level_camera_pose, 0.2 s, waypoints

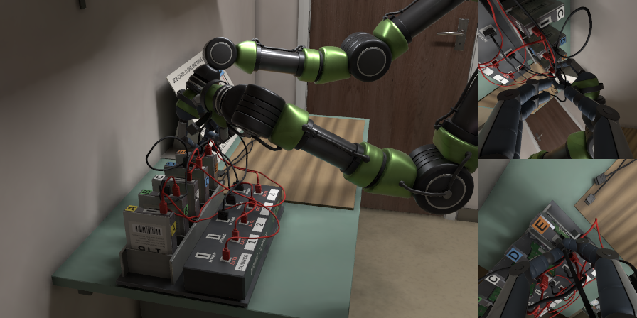R -109 512 1151, -1 100 7, 83 -3 56, 10, tips 0 2 141, 12 15 143, -12 42 147. L -66 402 1027, -22 64 73, -64 -66 39, 19, tips 0 19 145, 12 -17 147, -12 -17 147. Base. Camera 690, -1 43 90, 100 2 0
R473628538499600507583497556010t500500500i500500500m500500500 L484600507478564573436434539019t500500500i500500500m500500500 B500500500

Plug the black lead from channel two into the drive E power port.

R473632538505600505583493556000t500519487i500469483 L483601507478565573436434539020
